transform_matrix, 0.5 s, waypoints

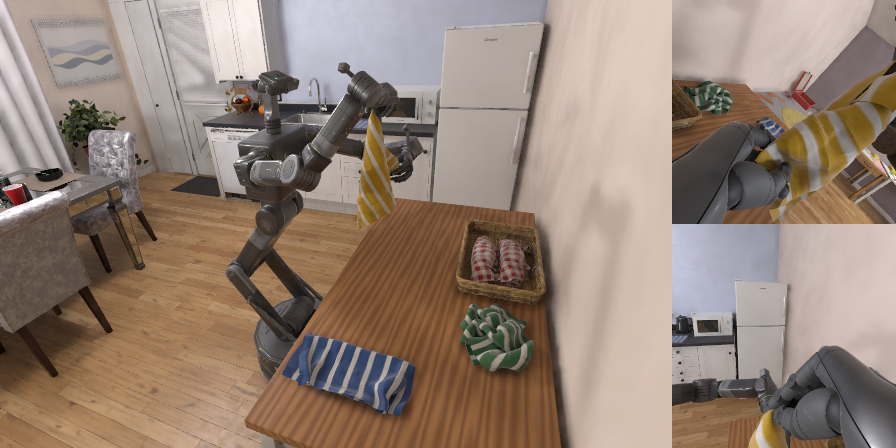R 467 -110 1432, -37 60 -71, 51 77 38, 0, tips 12 41 125, 22 49 125, 4 47 125, -13 47 121, -27 49 110. L 470 15 1178, -63 -74 -22, -76 65 0, 0, tips 21 -62 117, 21 -91 128, 4 -44 124, -12 -70 121, -27 -71 110. Base. Camera 825 -1260 1674, -37 80 -48, 92 39 -6
right matrix: -0.778 0.510 -0.367 0.467 0.223 0.770 0.598 -0.110 0.587 0.384 -0.713 1.432; gripper: 0.000; thumb: 0.012 0.041 0.125; index: 0.022 0.049 0.125; middle: 0.004 0.047 0.125; ring: -0.013 0.047 0.121; little: -0.027 0.049 0.110
left matrix: -0.146 -0.760 -0.633 0.470 -0.167 0.649 -0.742 0.015 0.975 -0.003 -0.222 1.178; gripper: 0.000; thumb: 0.021 -0.062 0.117; index: 0.021 -0.091 0.128; middle: 0.004 -0.044 0.124; ring: -0.012 -0.070 0.121; little: -0.027 -0.071 0.110
base: 0.000 0.000 0.000

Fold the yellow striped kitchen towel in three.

right matrix: -0.701 0.673 -0.237 0.483 0.411 0.652 0.638 -0.117 0.583 0.350 -0.733 1.408; thumb: 0.018 0.065 0.115; index: 0.020 0.036 0.120; middle: 0.004 0.041 0.123; little: -0.027 0.049 0.109
left matrix: -0.227 -0.859 -0.459 0.487 -0.310 0.510 -0.802 0.051 0.923 -0.039 -0.382 1.187; thumb: 0.017 -0.063 0.116; middle: 0.004 -0.040 0.122; little: -0.027 -0.071 0.109
base: 0.000 0.001 0.000
